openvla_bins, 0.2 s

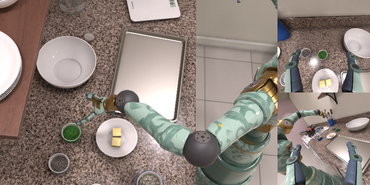R 311 -336 1369, -64 70 -32, -72 -40 57, 83, tips 0 -50 96, 0 49 97. L -167 49 1177, -78 13 61, 22 -86 46, 83, tips 0 50 96, 0 -49 97. Camera 1337, 9 -45 -89

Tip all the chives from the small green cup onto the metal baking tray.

127 135 143 128 128 128 255 128 128 128 128 128 128 126 135 143 128 128 128 255 128 128 128 128 128 128
